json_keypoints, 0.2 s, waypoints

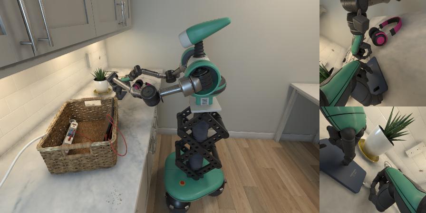R 590 -220 918, 12 -18 -98, 99 -8 14, 0, tips 17 41 108, 19 51 109, 7 45 62, -10 43 56, -22 41 51. L 595 -67 933, 15 -10 -98, 5 99 -10, 43, tips 17 -8 124, 15 -88 125, 6 -44 74, -10 -40 67, -21 -39 59. Base. Camera 211 1142 1494, 5 -88 -47, -100 -6 1
{"right": {"points": [575.2, -198.3, 1034.8, 579.9, -219.6, 916.4, 599.7, -221.2, 919.1], "thumb": [16.7, 40.8, 108.0], "index": [19.1, 50.8, 108.9], "middle": [6.6, 44.8, 62.3], "ring": [-9.9, 42.7, 55.9], "little": [-22.3, 41.4, 50.7]}, "left": {"points": [577.5, -54.8, 1050.6, 596.5, -35.7, 929.5, 593.6, -98.3, 935.6], "thumb": [16.7, -7.7, 124.1], "index": [14.5, -87.9, 125.3], "middle": [6.3, -43.5, 74.2], "ring": [-10.0, -39.9, 66.6], "little": [-21.1, -39.4, 59.2]}, "base": [0.0, 0.0, 0.000]}

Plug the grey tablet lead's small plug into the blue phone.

{"right": {"points": [577.5, -199.3, 1033.4, 581.9, -220.4, 914.9, 601.8, -222.1, 917.7], "thumb": [22.7, 68.0, 82.7], "index": [26.3, 24.3, 82.1], "middle": [6.5, 44.7, 62.9], "ring": [-10.1, 42.8, 56.7], "little": [-21.9, 41.5, 50.8]}, "left": {"points": [578.9, -57.7, 1038.4, 596.4, -43.0, 918.2, 595.1, -90.3, 921.6], "thumb": [18.8, -10.3, 124.2], "index": [15.8, -83.8, 126.5], "middle": [6.3, -43.6, 73.9], "ring": [-10.0, -39.8, 66.6], "little": [-21.5, -39.5, 58.4]}}
